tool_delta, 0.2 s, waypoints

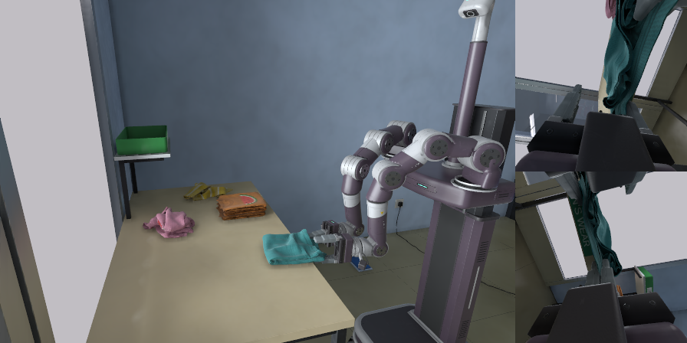R 208 628 1108, -91 1 -41, -1 -100 1, 6. L 212 600 978, -99 0 -13, 0 100 0, 70. Base. Camera 639, 0 30 95, 100 0 0

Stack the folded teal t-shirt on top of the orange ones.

R500500494500500500497 L500500500 B500500500
